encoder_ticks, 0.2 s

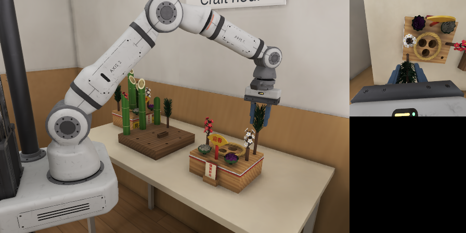R joints 8 38 77 0 66 -43, 677 -86 212, -1 0 -100, -58 82 1, 36. Torso joints 433. Base. Camera 69 -748 507, 37 87 -31, 92 -39 1
2138,2475,2928,2046,2796,1556,36,433,0,0,2048

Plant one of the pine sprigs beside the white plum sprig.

2138,2486,2940,2046,2774,1556,34,433,0,0,2048
